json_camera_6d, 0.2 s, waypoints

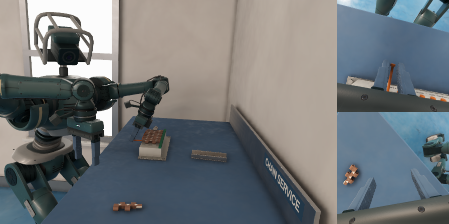R -246 138 806, -3 97 23, -82 -15 55, 70. L -160 115 1187, -46 86 23, 7 -22 97, 17. Base. Camera 446, 5 -97 -23
{"right": {"position": [-0.246, 0.138, 0.806], "rotation": [-0.575, 0.174, -0.800, -0.818, -0.154, 0.554], "gripper": 0.070}, "left": {"position": [-0.160, 0.115, 1.187], "rotation": [-0.886, -0.463, -0.037, 0.074, -0.218, 0.973], "gripper": 0.017}, "base": [0.000, 0.000, 0.000]}

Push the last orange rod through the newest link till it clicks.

{"right": {"position": [-0.245, 0.138, 0.806], "rotation": [-0.575, 0.174, -0.800, -0.818, -0.154, 0.554], "gripper": 0.070}, "left": {"position": [-0.182, 0.113, 1.188], "rotation": [-0.885, -0.464, -0.036, 0.074, -0.217, 0.973], "gripper": 0.000}, "base": [0.000, 0.000, 0.000]}
